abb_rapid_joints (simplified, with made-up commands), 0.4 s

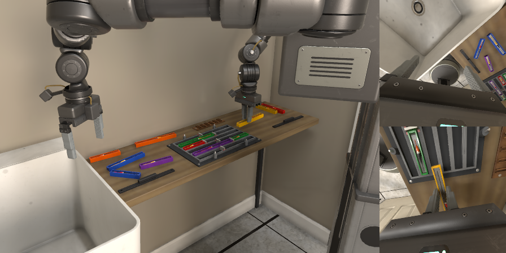R joints 63 76 -115 107 -42 -19 -126, 291 -512 60, 0 -1 -100, 86 -50 0, 17. L joints 92 15 -112 71 -70 9 147, 608 177 225, 0 0 -100, 0 -100 0, 110. Torso joints 844. Base. Camera 100 782 597, 31 -86 -41, -94 -33 -2
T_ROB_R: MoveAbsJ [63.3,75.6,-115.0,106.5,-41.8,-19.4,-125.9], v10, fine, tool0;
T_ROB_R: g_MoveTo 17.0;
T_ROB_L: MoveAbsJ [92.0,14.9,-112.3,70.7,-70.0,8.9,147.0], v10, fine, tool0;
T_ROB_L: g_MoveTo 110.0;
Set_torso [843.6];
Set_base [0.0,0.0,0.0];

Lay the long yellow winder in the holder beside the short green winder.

T_ROB_R: MoveAbsJ [63.2,63.8,-113.5,114.9,-49.7,-29.1,-104.9], v300, fine, tool0;
T_ROB_R: g_MoveTo 10.3;
